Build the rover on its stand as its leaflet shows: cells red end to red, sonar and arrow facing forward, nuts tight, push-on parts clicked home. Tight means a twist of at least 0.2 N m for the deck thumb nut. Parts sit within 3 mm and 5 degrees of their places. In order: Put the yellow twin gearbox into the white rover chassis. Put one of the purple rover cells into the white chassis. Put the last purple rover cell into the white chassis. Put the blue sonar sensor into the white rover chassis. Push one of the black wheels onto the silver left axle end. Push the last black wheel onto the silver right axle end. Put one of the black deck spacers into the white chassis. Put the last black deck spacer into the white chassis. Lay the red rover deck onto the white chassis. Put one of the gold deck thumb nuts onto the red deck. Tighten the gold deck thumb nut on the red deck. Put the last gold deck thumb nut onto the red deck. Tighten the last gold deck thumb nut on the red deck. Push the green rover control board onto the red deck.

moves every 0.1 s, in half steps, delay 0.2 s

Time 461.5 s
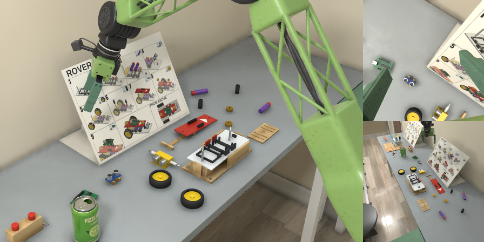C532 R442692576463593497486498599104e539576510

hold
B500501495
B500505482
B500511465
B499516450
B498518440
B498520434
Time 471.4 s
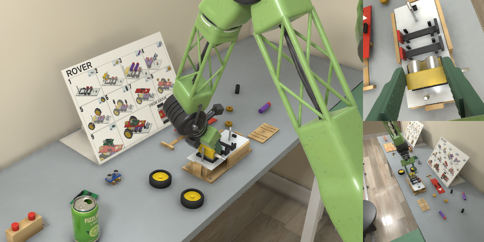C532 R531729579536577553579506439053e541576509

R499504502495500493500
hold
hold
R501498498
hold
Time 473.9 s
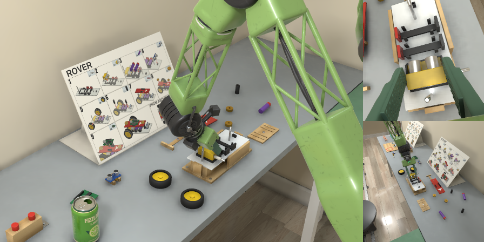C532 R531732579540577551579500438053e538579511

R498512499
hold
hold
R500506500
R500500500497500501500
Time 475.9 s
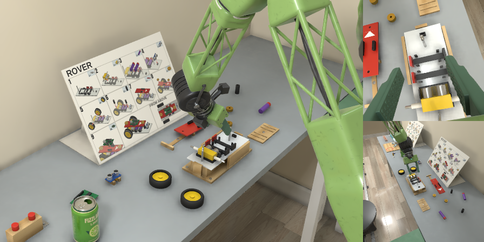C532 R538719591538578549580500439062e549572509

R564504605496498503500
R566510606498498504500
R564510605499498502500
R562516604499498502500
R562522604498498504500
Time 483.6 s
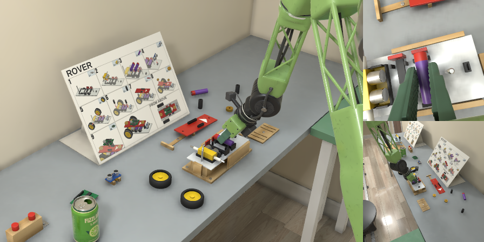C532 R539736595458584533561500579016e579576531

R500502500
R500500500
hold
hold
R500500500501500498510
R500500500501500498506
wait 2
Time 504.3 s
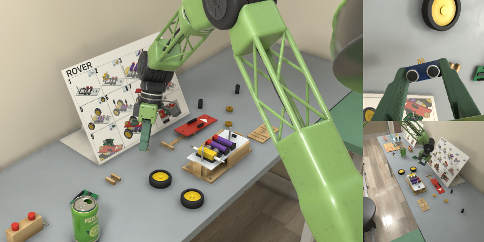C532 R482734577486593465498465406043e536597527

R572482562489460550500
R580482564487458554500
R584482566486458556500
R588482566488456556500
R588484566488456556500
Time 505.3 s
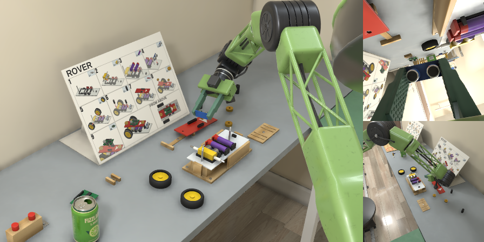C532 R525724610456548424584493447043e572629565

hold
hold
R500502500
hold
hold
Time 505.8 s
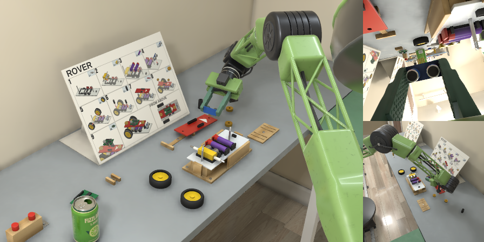C532 R530723614457542420588500453043e575635569

B498504496
B493516485
B487531472
B482542462
B479546458
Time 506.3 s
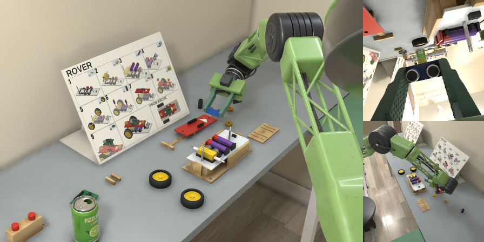C532 R533724612455542421587500450043e576635567

B478543460
B481534467
B488521479
B496508492
hold
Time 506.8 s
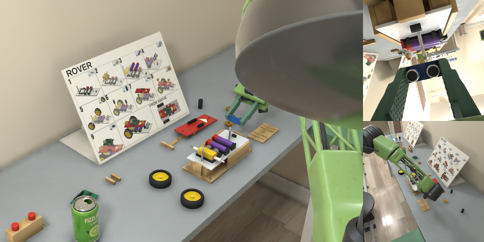C532 R549723601444542428579500439043e585635550

hold
hold
hold
hold
R499506502
R496514503
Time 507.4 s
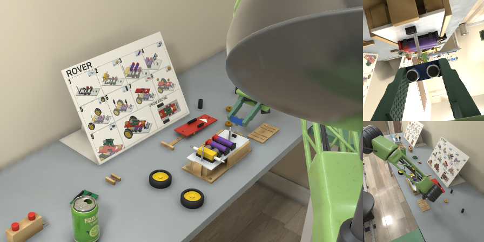C532 R549723601444542428579500438043e586635549

R496526503
R497530501
R500528500
R500520500
R500510500
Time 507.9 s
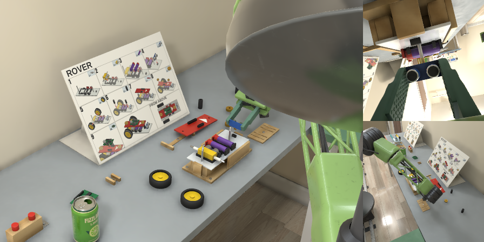C532 R549728602444541428579500438043e585639550

hold
hold
hold
R500502500
R499506502
R499506502
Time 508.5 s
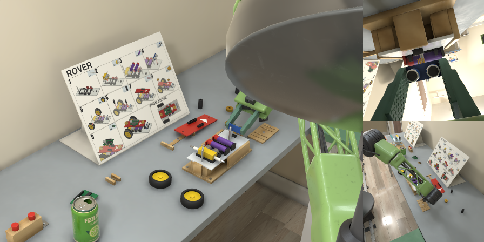C532 R549731602444542428579500438043e585640551

R500504500
R500504500
R500508500
hold
hold
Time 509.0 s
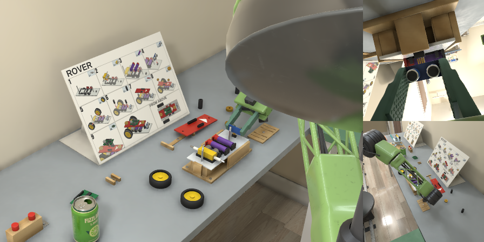C532 R549732602444542429579500438043e585641552

R500500500
hold
hold
R500504500
R500508500
R500512500
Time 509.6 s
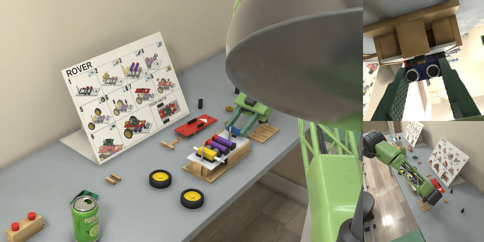C532 R549733602444542428579500438043e585641552

R500514500
hold
hold
R500506500
R500502500
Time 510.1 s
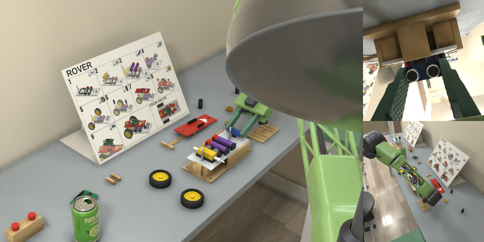C532 R549734602444541428579500438043e585642552

hold
hold
R500502500500500500537
hold
hold
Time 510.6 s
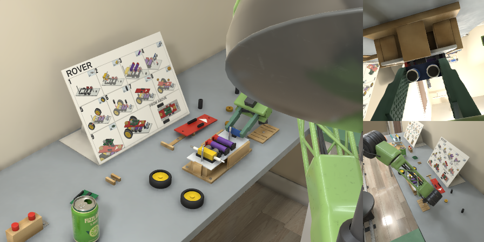C532 R549734602444542428579500438043e585642552

hold
R500498500
hold
R500490500
R500476500
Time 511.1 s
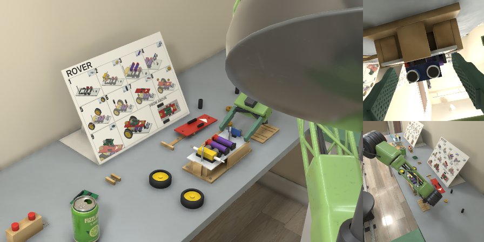C532 R549734602444542428579500438081e585642552

R495458497497504492500
R487444494493514479500
R475442488487524463500
R464452482483532449500
R453468477481538444500
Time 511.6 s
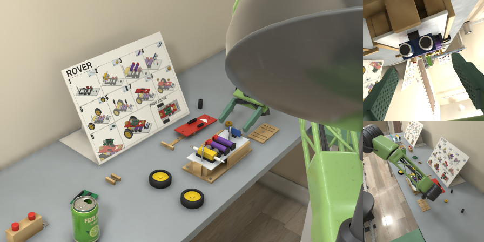C532 R547724601444545431573489433081e585635549

R449478473480540441500
R447484472481538439500
R443492470481538439500
R443496465480540441500
R444500464480540441500
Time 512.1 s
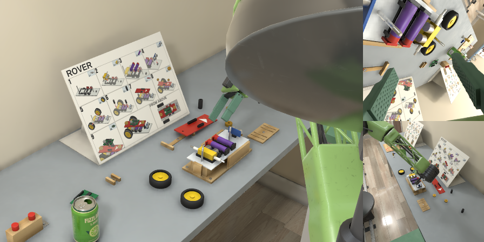C532 R533717594450563440528446421081e575615537

R443506463480538441500
R441508462480538441500
R441514462481538439500
R443516458479538438500
R443518458480540441500
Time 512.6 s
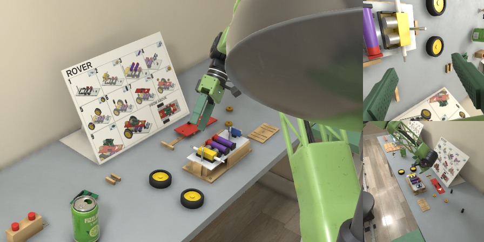C532 R518718584468575442464434434081e560605528

R444524459480540441500
R448528456480540441500
R451534456478538440500
R455540456480538441500
R461548456481538444500
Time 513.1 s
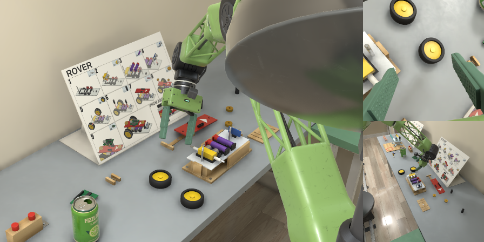C532 R503724572489576436414460468081e543607525

R472548457483532454500
R481552462487522467500
R489546468494512481500
R495534478497504492500
R500518487
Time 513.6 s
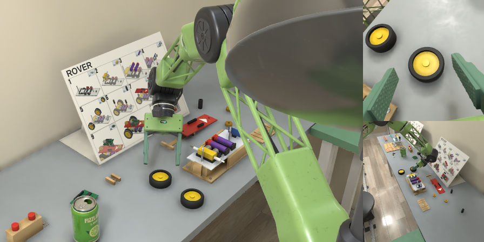C532 R495738560500568426400498498081e530618527

R500508496
hold
hold
hold
R500506496
R502512492500502500500
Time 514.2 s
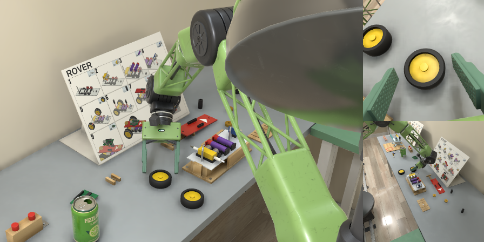C532 R494741558501567426400500499081e528620528

R502518487
R501520485
R499518488
R499512493
R500508496
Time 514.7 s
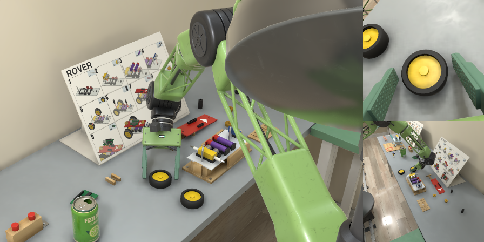C532 R494745555500567426400500500081e527620528

hold
hold
hold
R500500500500500500460
R500500500500500500460
R500500500500500500460
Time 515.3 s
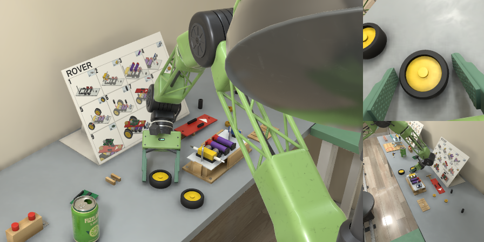C532 R494747554500567426400500500080e527621528

R500500500500500500460
R500500500500500500490
R500500500500500500490
R500492500500502500490
R501478503502504496500
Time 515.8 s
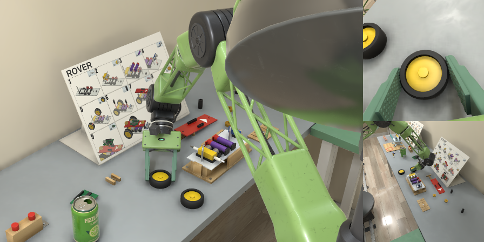C532 R494747554500567426400500500063e527621528

R503472508507514486500
R503476517514528471500
R506482528520540459500
R509486536524548452500
R511490541526552448500
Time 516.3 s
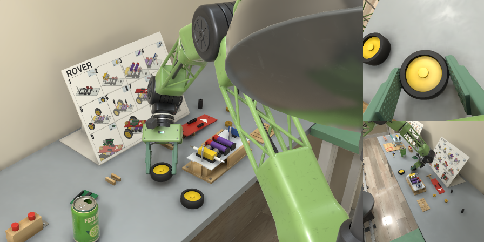C532 R495741557500572431402515516063e528616525

R514490545526552448500
R515494546526550448500
R517494546526550448500
R515492546526552448500
R518492545527552446500
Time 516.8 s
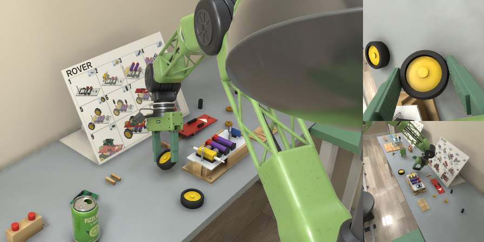C532 R499739569509585448438546564063e529610522

R519494543527550446500
R518494540526550448500
R521494539526550448500
R522494537525552445500
R522494533524550447500
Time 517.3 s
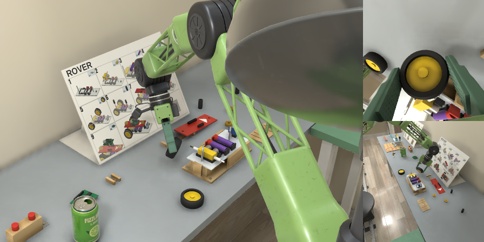C532 R504737581530587460501542591063e526613522

R523496527523548449500
R522498520523544453500
R520502510519538461500
R521506499511526472500
R520510492504512487500
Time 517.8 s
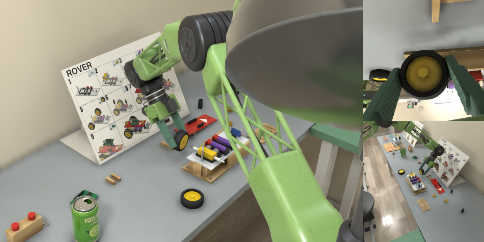C532 R510736588550577460554509584063e521623527

R514510489
R507504495
R503502499
hold
hold
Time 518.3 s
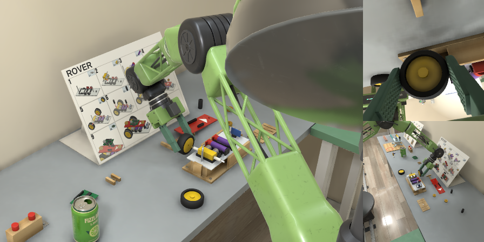C532 R513738587553574458562501579063e521625528

R503500499502500501500
R505500498
R505498498
R504500497
R504500496
R506500496
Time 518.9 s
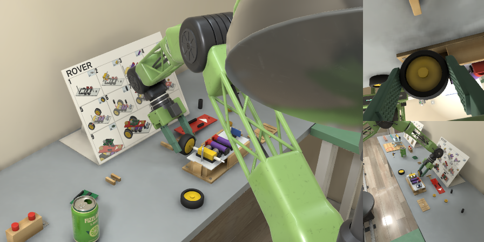C532 R514738586553574458562500579063e522624528

R504498497
hold
R501500498
hold
hold
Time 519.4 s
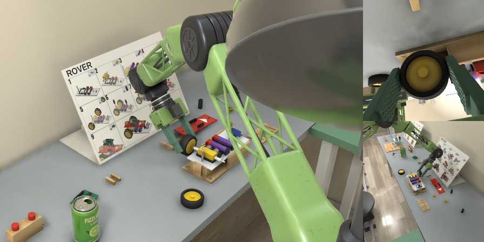C532 R515738586553574458562500579063e522623527

R504500497
R506500496
R507500495
R507500495
R508500493
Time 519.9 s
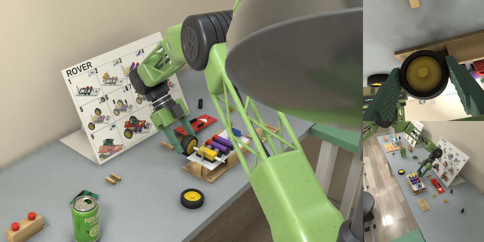C532 R516738585553574458562500579063e523622527

R508500493
R503500499
R497500501
hold
hold
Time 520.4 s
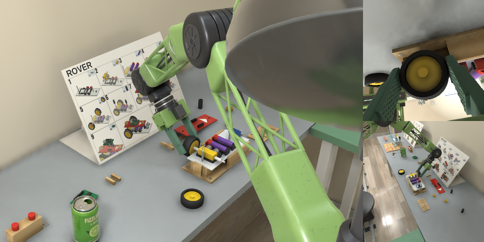C532 R517738584553574459561500579063e524621527

hold
R500500500500500500518
hold
hold
hold
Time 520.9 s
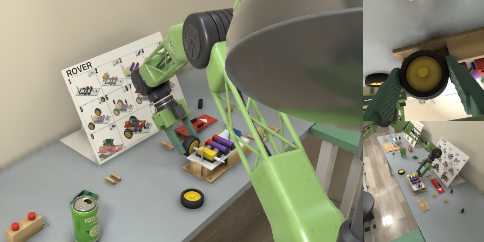C532 R517738584553574459562500579067e523621527

hold
hold
R493496505
R482486514
R471466517502500505500
R463440517506496514500
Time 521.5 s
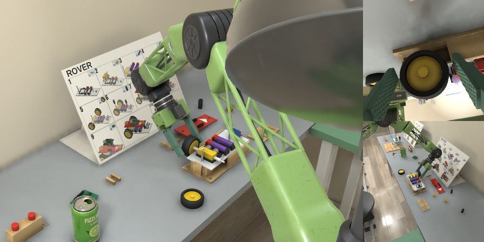C532 R517737584553574459562500579081e523621527

R470432503512494526500
R486450480516490535500
R503462466520490541500
R510470456521490544500
R518478446520488546500
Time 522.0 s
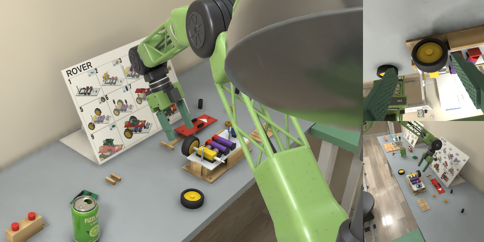C532 R510725585541585467557504582081e526608519

R519482438519488547500
R522486433520488550500
R526492430522486551500
R525498436519488543500
R520502445515492537500
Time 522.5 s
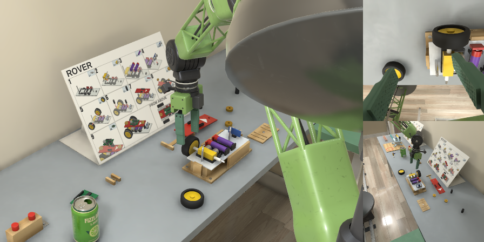C532 R514719570503599487544510589081e545580498

R516506454513492533500
R516502459513492529500
R511506463510494525500
R511508465508494524500
R512510466510494525500
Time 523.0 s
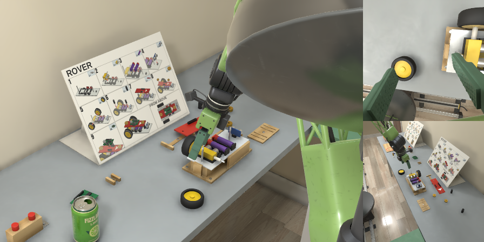C532 R519719556470595501532509594081e559568487

R510512467511494523500
R507514468509492522500
R505518467510492525500
R507520468512494526500
R502526468511492528500
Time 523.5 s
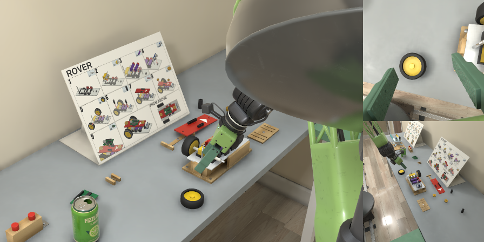C532 R522722546450586507525507597081e566567487

R495536469513492529500
R491548473512492526500
R482556482507496517500
R476558490503498508500
R475546497
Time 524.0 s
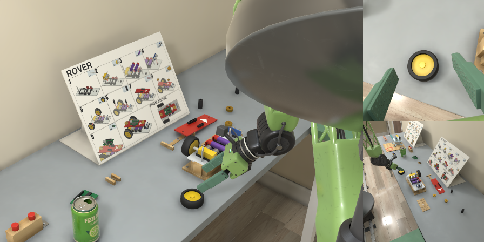C532 R522731538430570512518501598081e571575500

R485528499
R493512501
hold
hold
hold
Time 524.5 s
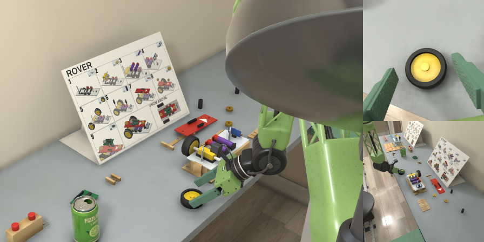C532 R517741537427567512517500599081e567585510

R497506501
R492512503502500501500
R487518505
R486520502499500502500
R488518501
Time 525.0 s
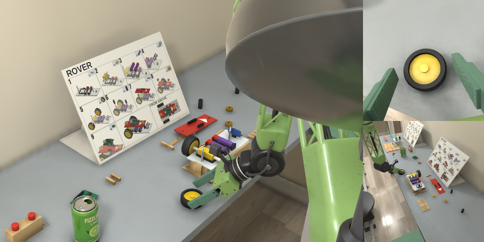C532 R516743537427567513517500599081e566586511

R492514503
hold
hold
hold
R500500500500500500460
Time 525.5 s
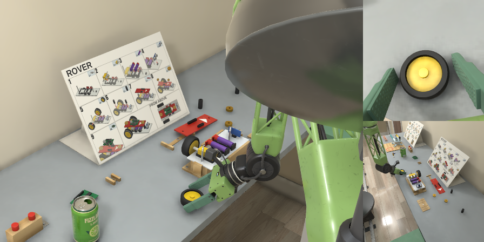C532 R514746538426567512517500599081e563590514

R500502500500500500460
R500500500500500500460
R500500500500500500460
R500500500500500500490
R500500500500500500490
R500496500502500501490
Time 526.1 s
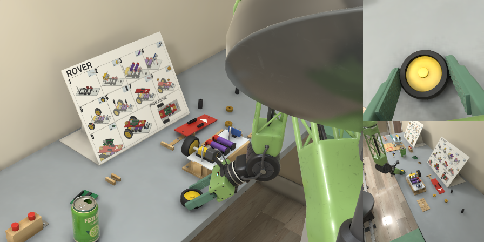C532 R514746538426567512517500599063e563590515

R502484501503498499500
R504472502505494498500
R510470503518480491500
R519476507532466485500
R526482511543456481500
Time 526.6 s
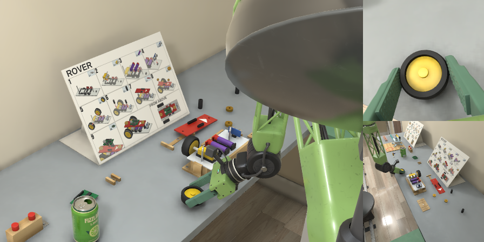C532 R514743538427567512515498599063e564587512

R533486514548450479500
R534492517549448477500
R538492519549448477500
R539496519549448477500
R539498519549448477500
